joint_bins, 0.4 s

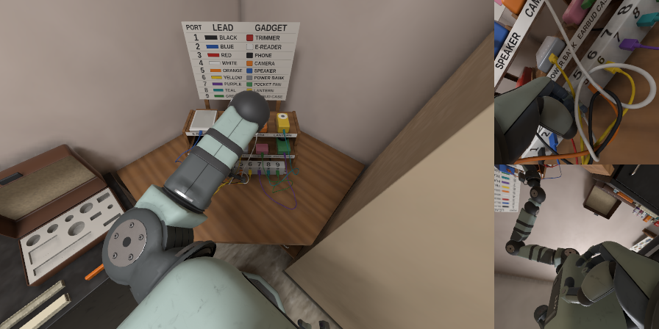R joints -15 49 120 112 18 -69 31, 151 -53 982, 33 26 91, -35 93 -14, 14, tips 15 21 91, 14 58 92, 6 36 62, -9 34 55. L joints 109 4 -28 117 -11 45 22, 430 401 847, 7 3 -100, -85 -52 -8, 0, tips 18 -37 68, 15 -38 104, 5 -37 62, -8 -34 55. Torso joints 783. Base. Head 39 52. Camera 111 48 1510, 48 39 -78, 64 -77 0

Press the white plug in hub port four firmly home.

128 128 128 128 128 128 128 44 128 128 128 128 128 128 128 128 128 128 128 128 127 129 128 126 127 127 128 0 128 128 128 127 126 128 128 128 128 128 128 128 128 128 128 128 128 128
